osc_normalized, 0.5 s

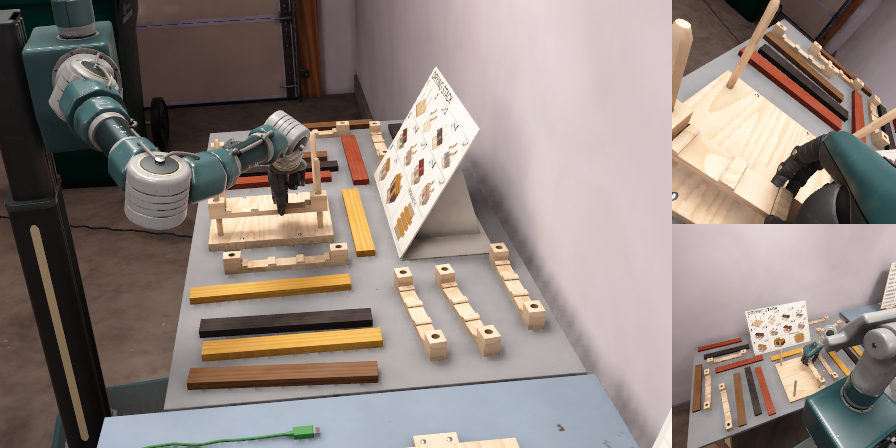R 406 -150 78, -2 2 -100, 12 99 1, 22, tips 15 30 124, 24 66 125, 6 66 125, -10 43 56, -22 41 51. Base. Camera 243 -1647 796, 16 88 -46, 98 -20 -5

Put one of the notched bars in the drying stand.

[0.001, 0.002, -0.240, 0.000, 0.000, 0.000, 0.85, 0.000, 0.000, 0.000, 0.000, 0.000, 0.000, 0.000, 0.000, 0.000, 0.000, 0.000, 0.000, 0.000, 0.000, 0.000, 0.000, 0.000, 0.000]
